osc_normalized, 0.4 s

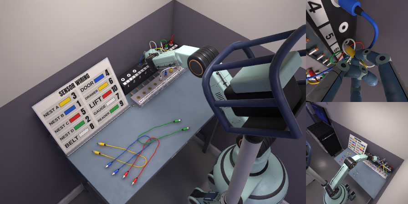R 726 -160 136, 62 -54 -58, 44 -38 82, 14, tips 0 28 103, 8 0 143, -8 0 143. Base. Camera -89 673 1240, 41 -43 -80, -72 -70 0

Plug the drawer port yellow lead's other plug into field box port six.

[0.068, -0.043, -0.004, 0.000, 0.000, 0.000, 1.00, 0.000, 0.000, 0.000, 0.000, 0.000, 0.000, 0.000, 0.000, 0.000, 0.000, 0.000, 0.000]
